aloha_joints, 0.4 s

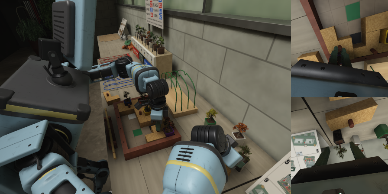R joints 131 61 -99 101 -112 57 -136, 649 -353 107, 64 4 -77, -6 100 1, 64. L joints 127 -4 -90 78 97 -91 55, 468 -103 84, -1 0 -100, 47 88 -1, 13. Torso joints 355. Base. Camera 293 -581 601, 21 80 -56, 95 -31 -8
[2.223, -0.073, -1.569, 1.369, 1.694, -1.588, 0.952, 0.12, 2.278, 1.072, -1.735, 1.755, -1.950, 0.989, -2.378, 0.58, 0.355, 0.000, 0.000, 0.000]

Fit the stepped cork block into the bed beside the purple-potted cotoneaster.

[2.213, -0.070, -1.575, 1.374, 1.685, -1.581, 0.953, 0.00, 2.278, 1.072, -1.735, 1.755, -1.950, 0.989, -2.378, 0.58, 0.355, 0.000, 0.000, 0.000]
